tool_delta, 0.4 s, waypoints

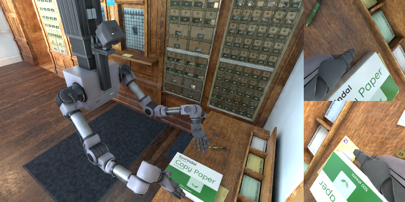R 153 785 496, 71 29 65, 16 83 -54, 27, tips 56 104 74, 30 140 101, 5 153 102, -20 145 98, -44 120 88. L 293 785 704, -33 28 -90, -56 -83 -6, 29, tips 55 -104 75, 30 -141 100, 5 -154 102, -20 -142 101, -44 -120 88. Base. Camera 849, 1 55 83, 100 -1 0

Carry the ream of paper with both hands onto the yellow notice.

R484546565500500500501t500501500i501502497r500500499l500502497 L483454567500501500501t500500500i500499498m500500500r500497496l499498497 B500500500
